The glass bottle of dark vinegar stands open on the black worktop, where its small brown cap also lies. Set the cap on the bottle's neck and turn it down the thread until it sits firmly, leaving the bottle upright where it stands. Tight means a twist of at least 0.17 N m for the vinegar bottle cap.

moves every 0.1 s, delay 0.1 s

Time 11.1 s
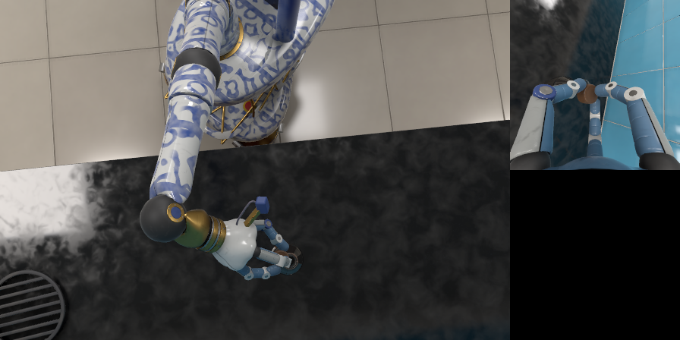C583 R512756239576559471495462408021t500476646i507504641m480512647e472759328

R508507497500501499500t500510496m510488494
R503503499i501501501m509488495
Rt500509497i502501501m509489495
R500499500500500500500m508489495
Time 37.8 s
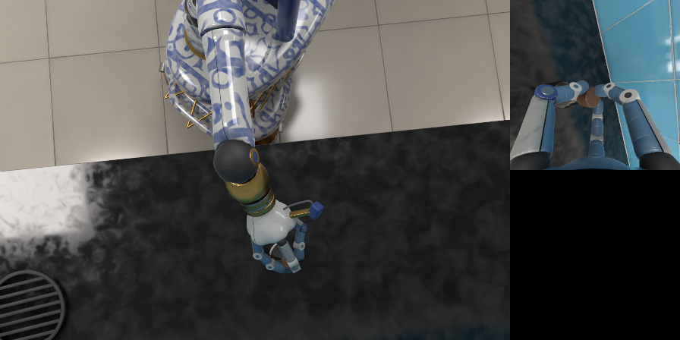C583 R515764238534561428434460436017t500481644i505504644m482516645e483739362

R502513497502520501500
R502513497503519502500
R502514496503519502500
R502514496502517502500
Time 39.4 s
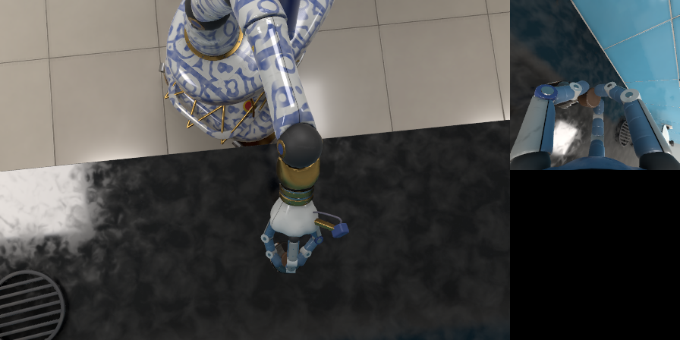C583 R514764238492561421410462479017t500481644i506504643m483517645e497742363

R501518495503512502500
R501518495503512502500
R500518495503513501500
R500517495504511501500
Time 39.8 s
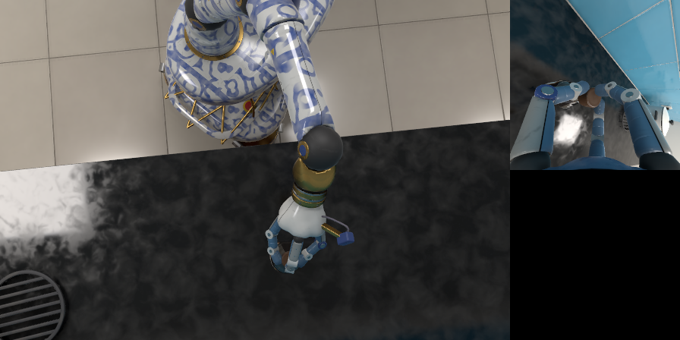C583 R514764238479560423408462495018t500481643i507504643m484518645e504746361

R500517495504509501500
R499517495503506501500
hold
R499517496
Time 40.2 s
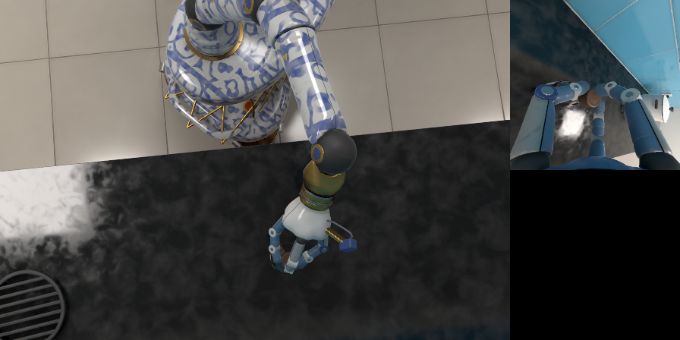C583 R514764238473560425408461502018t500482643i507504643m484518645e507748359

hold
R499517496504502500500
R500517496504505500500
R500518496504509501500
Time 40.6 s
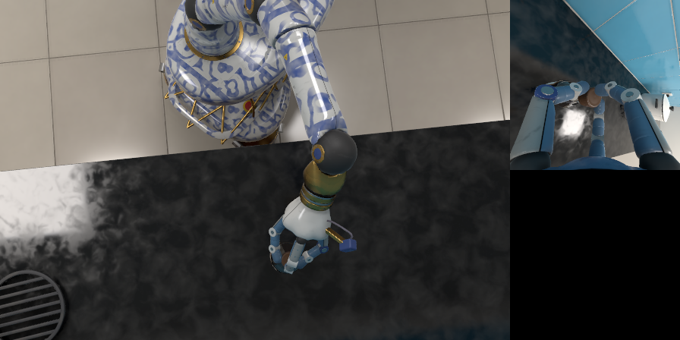C583 R514764238472561426408462504018t500481643i507504643m484518645e507748358

R500517495503512501500
R499517495503512500500
hold
R499517496504503501500
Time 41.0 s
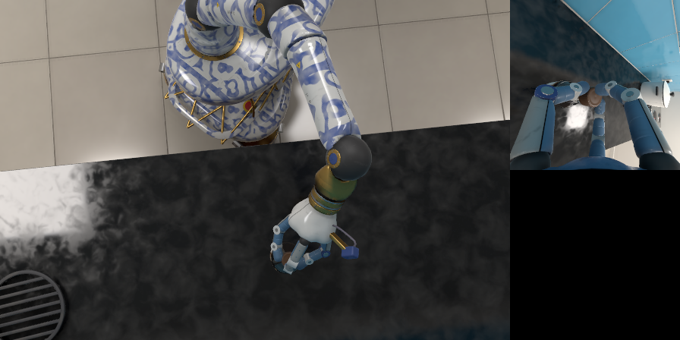C583 R514764238463561430409462516018t500482643i508504644m485518645e511753354

hold
hold
R499514497503497501500
R499511498503492501500
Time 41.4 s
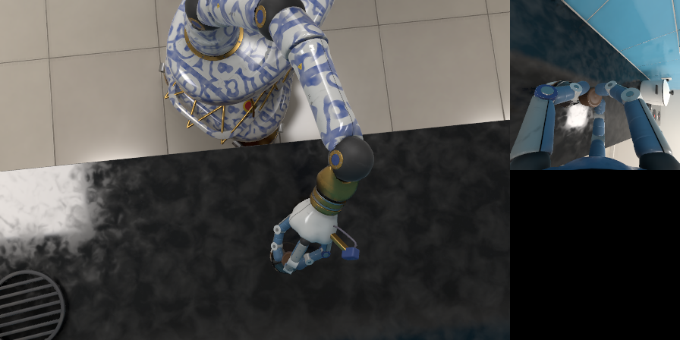C583 R514764238465561429409461512018t500482643i507504643m484518645e511752354

R498506499502491501500
R499502500501492501500
R499502501
Rt500526485i468481470m533474472
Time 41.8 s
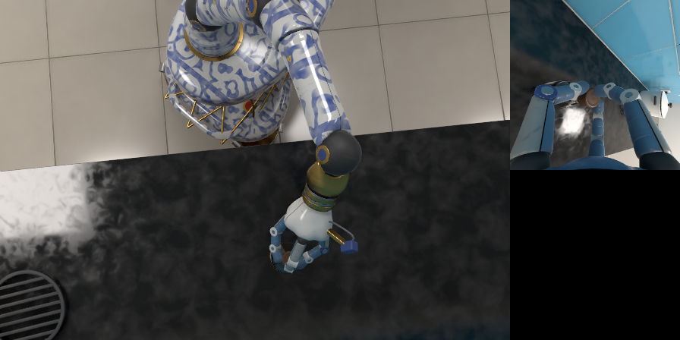C583 R513763238471560426408461504016t500481644i504503643m483516645e507748359

hold
hold
Rt500492499i498499496m501498497
Rt500480501i508505500m488507501
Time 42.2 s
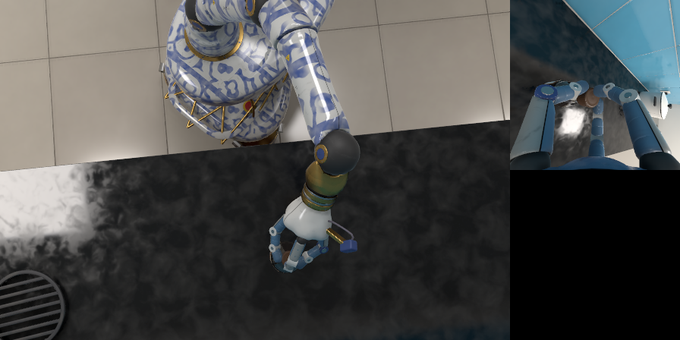C583 R513763238471560426408461504017t500479644i505503643m483516645e507748359

Rt500481500i508506500m489507500
R501503500501499500500t500478500i508507499m487509500
Rt500488500i508506498m486509500
Rt500495501i511507501m486507500
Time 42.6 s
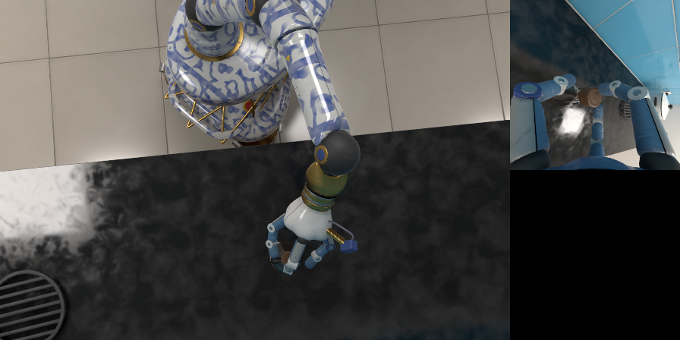C583 R514764238472561426408460503052t500455644i514510641m469525645e507748359

Rt500499502i517509504m490502501
Rt500499502i519509505m494498501
Rt500498501i518509503
hold
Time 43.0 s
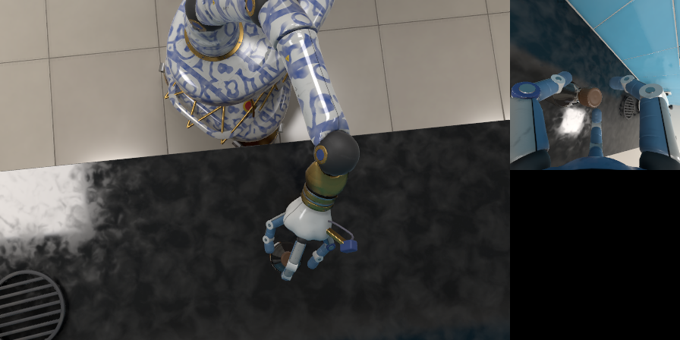C583 R514764238472561426408460502074t500453646i533520646m459526646e507748359

Rm499499500
hold
R500498500t500498500i505502500m498500500
R500490503t500492500i510505500m494503500
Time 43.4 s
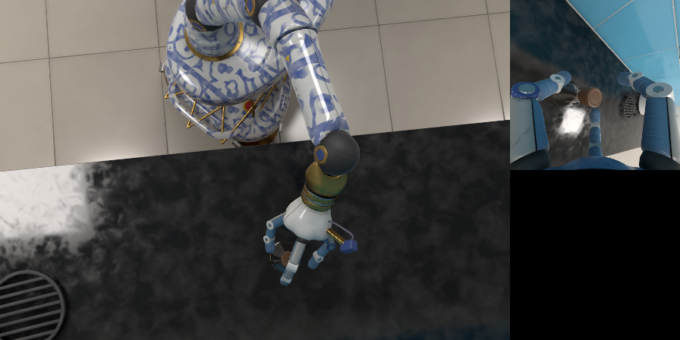C583 R514764238472561426408460503079t500452646i539523646m458525646e507748358

R502481507t500487500i514507500m489506500
R504473517t500484500i516509500m486508500
R507470526t500483500i516509500m484509500
R508472535t500484500i516509500m484509500
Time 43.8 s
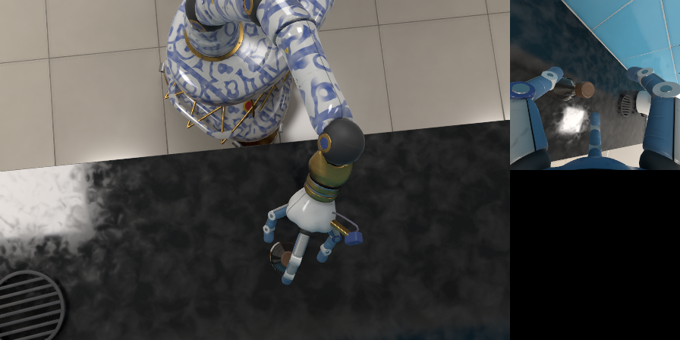C583 R515754245472561426408461502115t500434646i557533646m444533647e506746361

R508477539t500486501i514508500m485508500
R507483537t500491501
R506489531t500493500i504503500
R505493523e490493512
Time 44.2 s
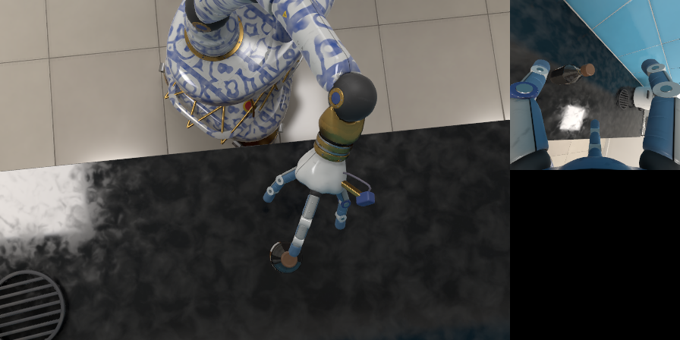C583 R519746260472561426408461502142t500419647i571541646m429541646e501742371

R504495517t500499499
R502498509
hold
hold
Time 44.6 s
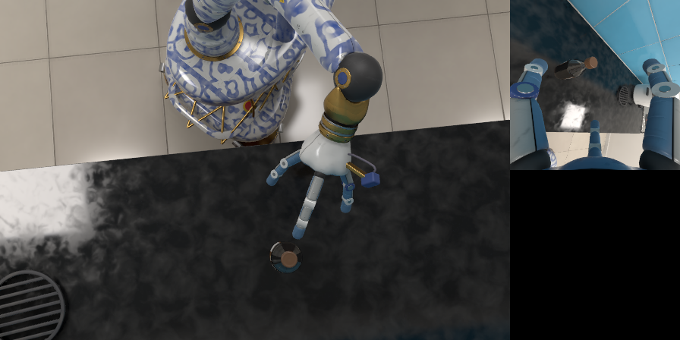C583 R520745264472561426408461503142t500418646i571541646m429541647e499740373

hold
hold
hold
hold
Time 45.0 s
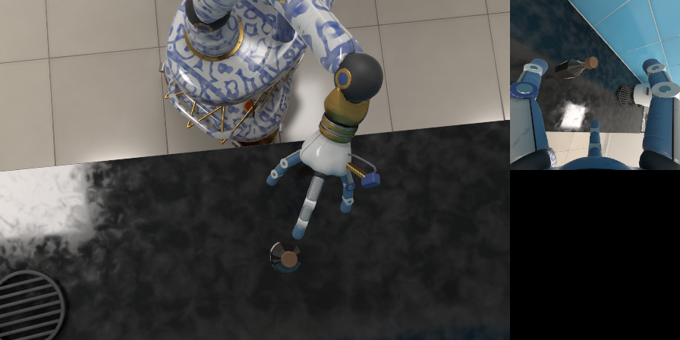C583 R520745264472561426408461503142t500418646i571541646m429541647e499740373

hold
hold
hold
hold
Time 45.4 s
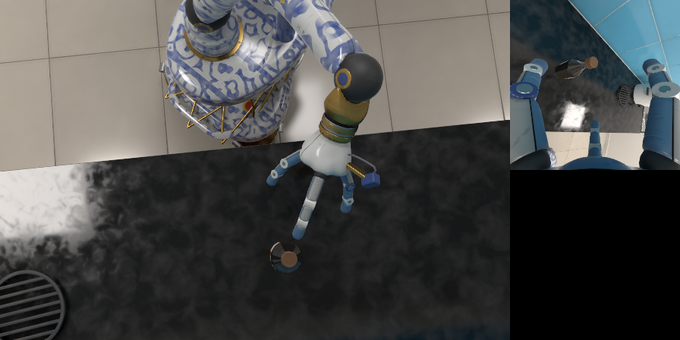C583 R520745264472561426408461503142t500418646i571541646m429541647e499740373

done
